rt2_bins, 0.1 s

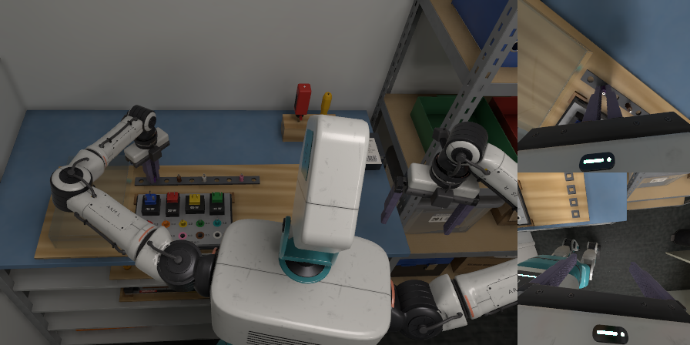R 240 -240 1213, 0 0 -100, 0 -100 0, 128. L 467 470 897, 0 0 -100, 85 -53 0, 11. Base. Camera -352 70 2030, 62 5 -78, 16 -98 7

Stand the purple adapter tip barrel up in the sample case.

0 128 128 128 128 128 128 0 127 128 138 128 128 128 254 128 128 128
